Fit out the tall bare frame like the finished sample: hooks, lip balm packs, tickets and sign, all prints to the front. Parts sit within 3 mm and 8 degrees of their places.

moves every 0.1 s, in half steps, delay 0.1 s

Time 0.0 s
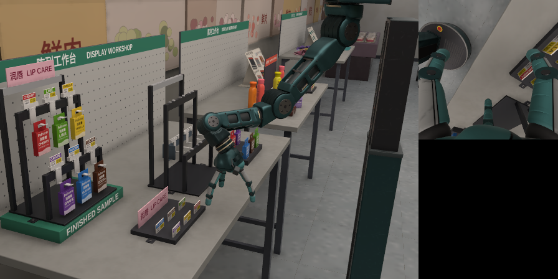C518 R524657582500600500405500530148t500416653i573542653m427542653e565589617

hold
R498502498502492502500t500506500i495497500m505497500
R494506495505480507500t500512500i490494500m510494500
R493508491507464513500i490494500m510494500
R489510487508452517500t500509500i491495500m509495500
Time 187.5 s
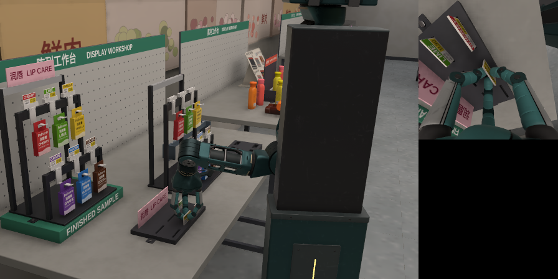C518 R491666561499600500515500401008t500488653i510506653m488507653e560613549

Rt500500499i499499499m505497500
hold
Rt500499499m506497499
Rt500505499i493496497m504497497
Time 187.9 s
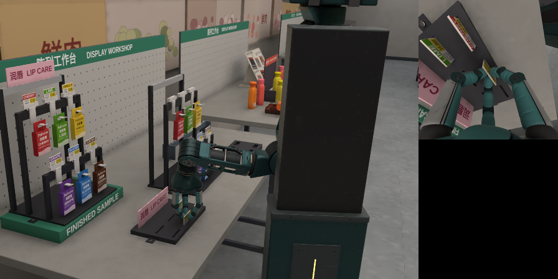C518 R491665561499600500515500401005t500489652i511506654m492505653e560613549

R500498500t500509497i487493494m509495494
R500488500t500513494i482490490m513492490
R500474504
R498458514
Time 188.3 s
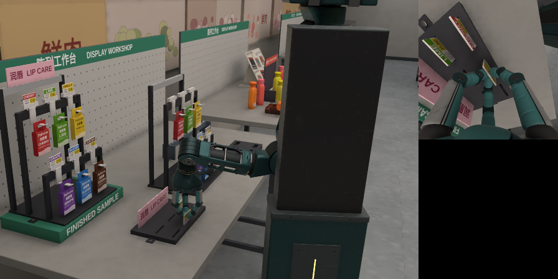C518 R491664561499600500515500401001t500492652i509505654m494504652e560613549

R495446528502498500500
R497436546
R497428562504498500500
R500426570
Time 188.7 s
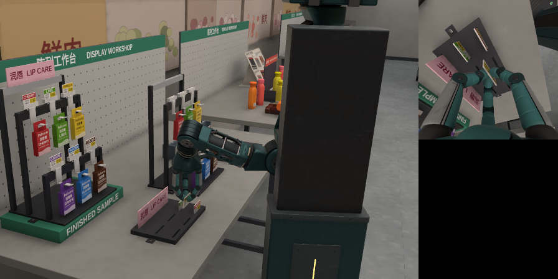C518 R490651569499600501516502401000t500493652i509505653m494504652e558612550

R504430573504500498500
R506432573506500499500
R506434575506498499500
R507434577
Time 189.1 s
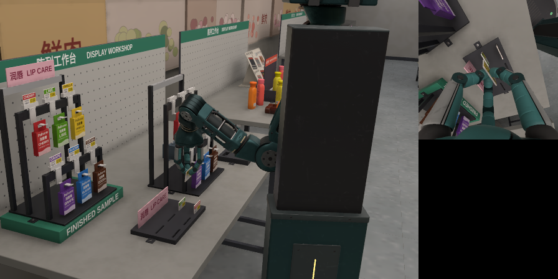C518 R491635586499600505517505402000t500493652i509505653m494504652e553611554

R507434577504500500500
R507436577506500501500
R505436577506500499500
R505436579506498499500
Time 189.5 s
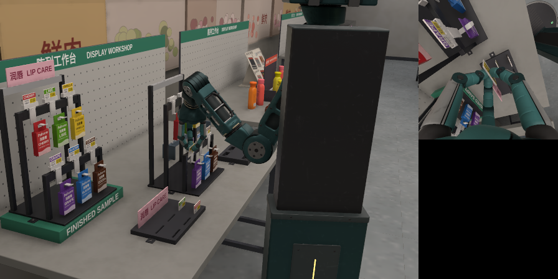C518 R493621603499600508518508402000t500493652i509505653m494504652e545608562

R503436579
R503436579504500498500
R503436579
R501438579
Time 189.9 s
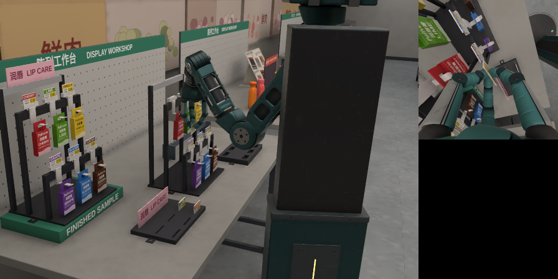C518 R494607620500599511518510402000t500493652i509505653m494504652e537601573

R501438581
R501438581
R499438582500500498500
R496440584498502498500
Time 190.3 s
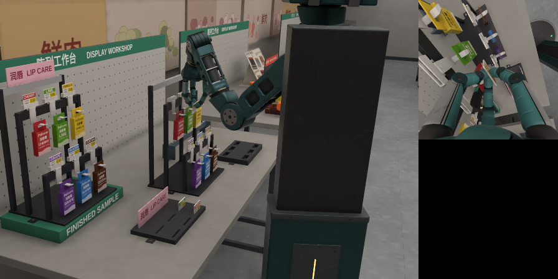C518 R494593638500599510518510402000t500493652i509505653m494504652e530591587

R496444584496502500500
R494450588494502499500
R490456589492502499500
R486466591492502501500
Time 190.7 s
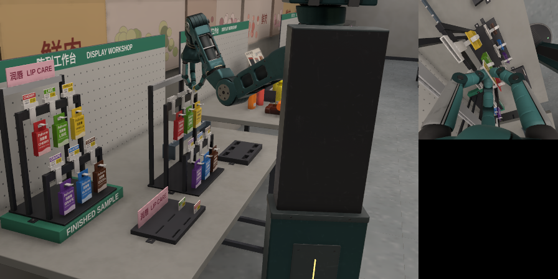C518 R493581657502600506517505402000t500493652i509505653m494504652e526575602

R484480589494502501500
R484494571496502502500
R484502549498502504500
R489504525
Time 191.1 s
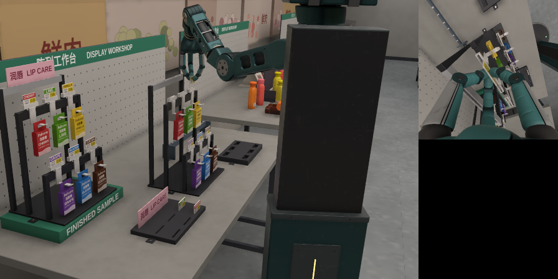C518 R490578674502600500516499401000t500493652i509505653m494504652e525557613

hold
R500500498500500500500
hold
hold
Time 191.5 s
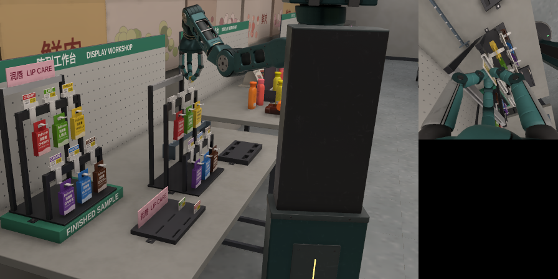C518 R489578676501600500515499401000t500493652i509505653m494504652e526554614

R500510500500500498500
R500518500501500494500
R500518500
R498516502
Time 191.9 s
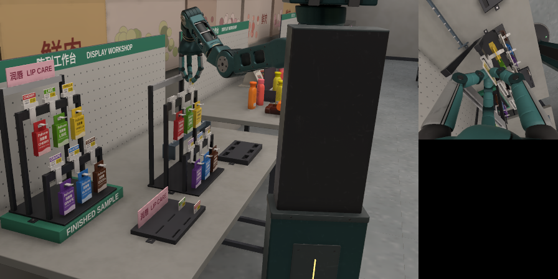C518 R489580676504600500515499401000t500493652i509505653m494504652e525555614

R498516502
R498512500
R498506500
hold
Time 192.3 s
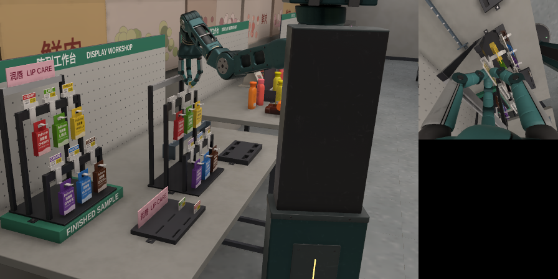C518 R488583676504600500515499401000t500493652i509505653m494504652e525556614

R500500500
R500500500
Rt500509495m512493492
Rt500505497i488493493m507496495
Rt500497500i498499497m499501499
Rt500492501i504502499m493504501
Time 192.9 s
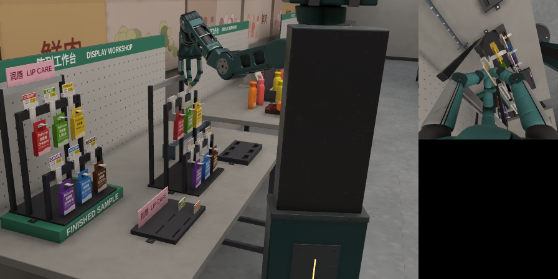C518 R488584676504600500515499401001t500492652i510505654m493504652e525556613

Rt500491501i505503499m492505501
Rt500492501m492505501
Rt500497500m496502500
hold
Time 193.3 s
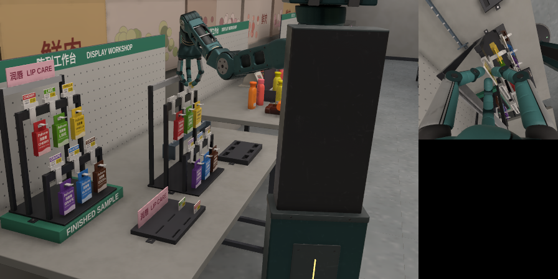C518 R488584676504600500515499401016t500483653i514508652m486508652e525556613

Rt500501500m501500500
hold
Ri499500500
hold
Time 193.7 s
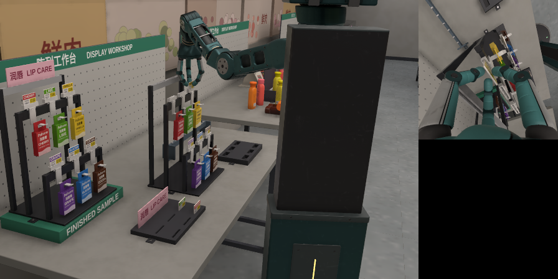C518 R488584676504600500515499401017t500483652i515508652m486508652e525556613

hold
hold
R502484498t500498500i502501500m498501500
R505468494t500497500i503502500
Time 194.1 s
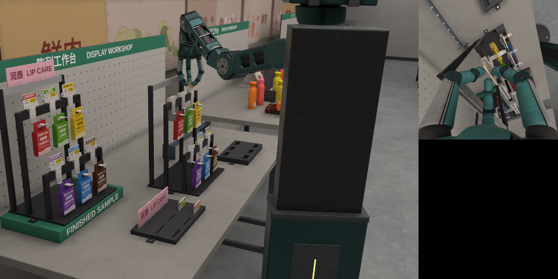C518 R488583676504600500515499401016t500484653i514508652m486508652e525556613

R513466477502502500500m498501500
R523476456504502502500
R530496433506500503500
R530516415508500503500
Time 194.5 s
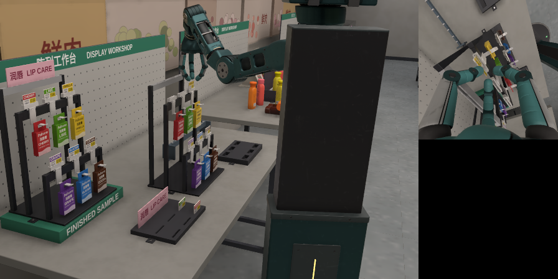C518 R492577670502600502514502401021t500481653i517510652m484509652e525559612

R527538408506498505500
R520556410504498504500
R514566415502498502500
R509572419500498502500
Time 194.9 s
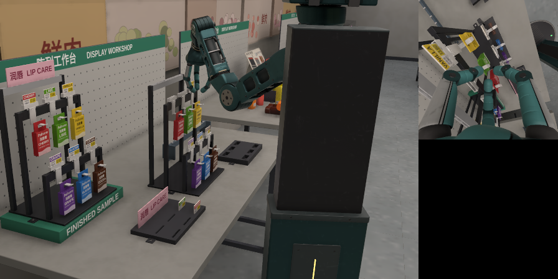C518 R497586651499600508515508401022t500481653i517510652m484509652e529579601

R507574420
R505574422
R501574422498500502500
R499574421
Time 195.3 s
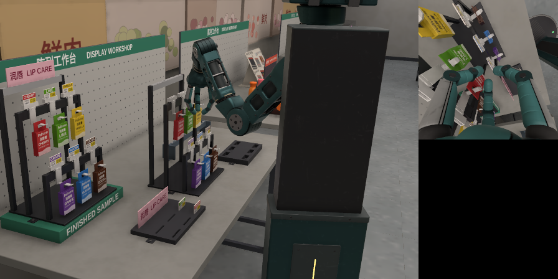C518 R498602633497600508516508402022t500481653i517510652m484509652e535595586

R495574423498502500500
R491574424498502500500
R486578428496502500500
R484578432
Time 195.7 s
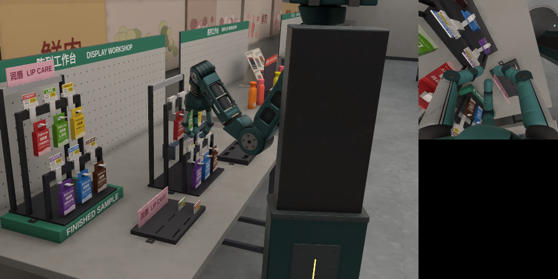C518 R496619616497600507515507401022t500481653i517510652m484509652e543605571

R479580433496500498500
R477582433496500498500
R475582435496500500500
R475582437494500499500
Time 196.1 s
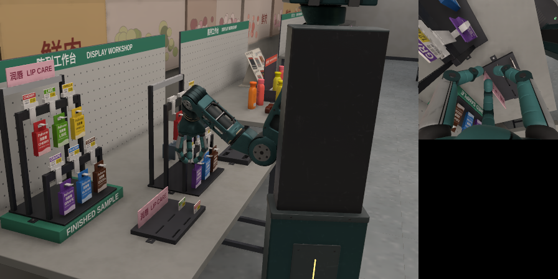C518 R492637601499600504514504401022t500481653i517510652m484509652e550609561

R477580439494500497500
R479576441
R481560452496498500500
R488540466
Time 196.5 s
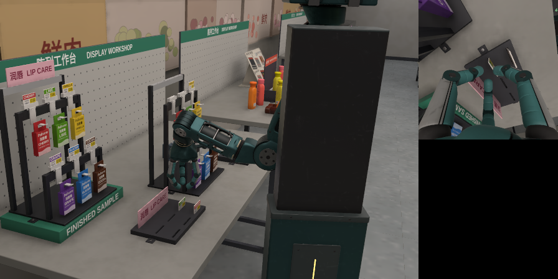C518 R487654588500600501515501401022t500481653i517510652m484509652e552610556

R494520483
hold
hold
hold
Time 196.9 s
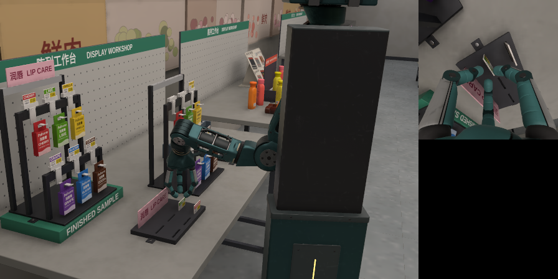C518 R485658585500600500515500401022t500481653i517510652m484509652e552611555

hold
hold
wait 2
R502516502
R502534502t500503500i498499500m502499500
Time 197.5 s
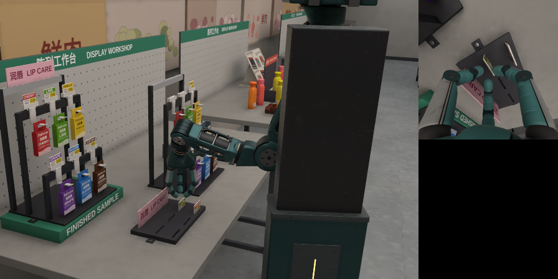C518 R485658585500600500515500401022t500481653i517510652m484509652e552611555

R500538502t500505500i496498500m504498500
R500530502t500505500
R500516500t500505500i496497500m504498500
Rt500505500i495497500m504498500
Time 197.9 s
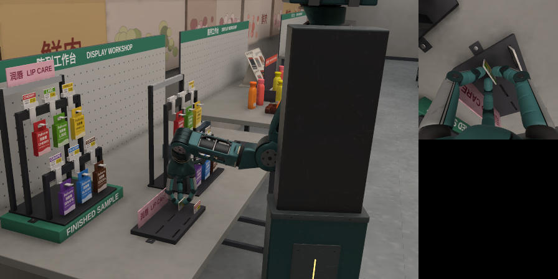C518 R485665585500600500515500401014t500485653i514508653m487508652e553611555

Rt500505500m504498500
Rt500505500i495497500m504498500
Rt500505500i499499500m504497500
Rt500500499m505497500
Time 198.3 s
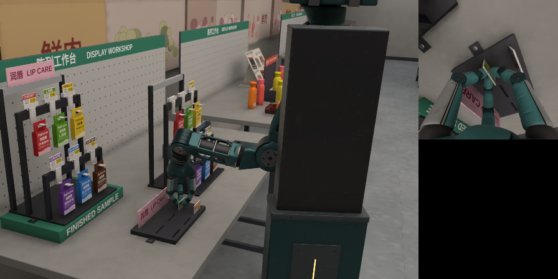C518 R485666585500600500515500401005t500490653i511506653m490505653e553611555

Rm505497500
Rt500504498i493496497m504498498
R500498500t500509497i488493494m508495494
R500486500t500513494i483490490m513493490
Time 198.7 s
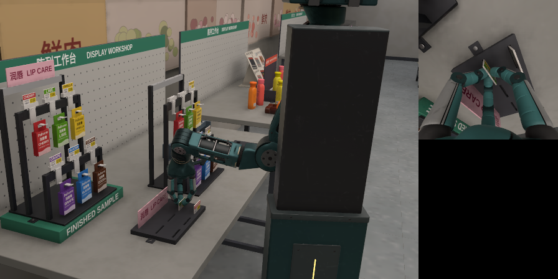C518 R485665585500600500515500401003t500491652i511506653m493504653e553611555

R500472502t500512494
R501456510
R505440523502500498500
R508424537506498497500
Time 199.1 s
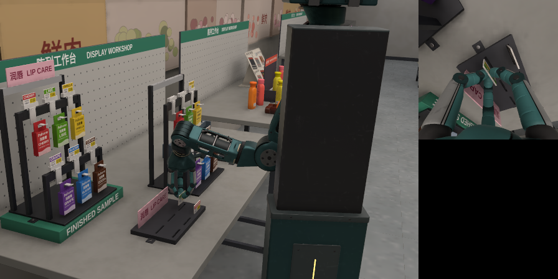C518 R486658587500600500515500401000t500493652i510506653m494504652e552611555

R509414547508498497500
R508410549508498499500
R508410551508498499500
R508410551508498497500
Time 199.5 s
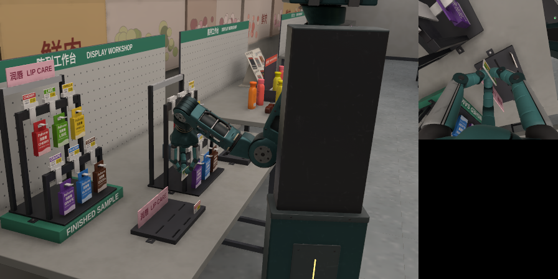C518 R488639597501600506517506402000t500493652i510506653m494504652e549609558

R510410551506498497500
R510412553506498497500
R508414557508498497500
R505414559508496499500
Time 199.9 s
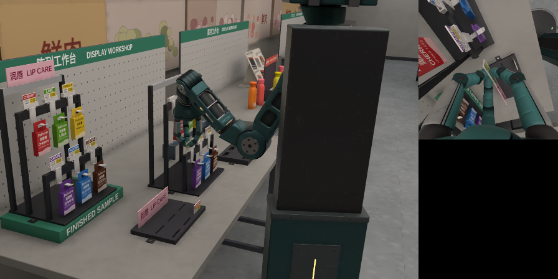C518 R490619609503599511519511402000t500493652i510506653m494504652e541605564

R505414559506496499500
R501416563506498499500
R498420566506498499500
R494424568
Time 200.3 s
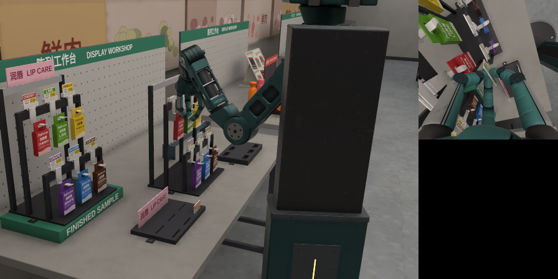C518 R490601622503599516521515403000t500493652i510506653m494504652e531598574

R490426571
R485430577496500500500
R483436581492502501500
R476446584486506502500
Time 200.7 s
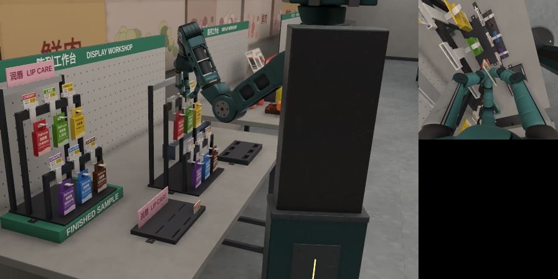C518 R488585639504599515521514403000t500493652i510506653m494504652e523585587

R472462583479508504500
R474482569481508504500
R478498548487506505500
R485502522
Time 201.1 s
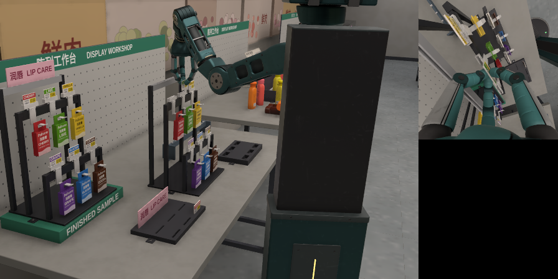C518 R482578655503600501516500401000t500493652i510506653m494504652e519566602

R496502504500500502500
hold
R500500498
R500502500
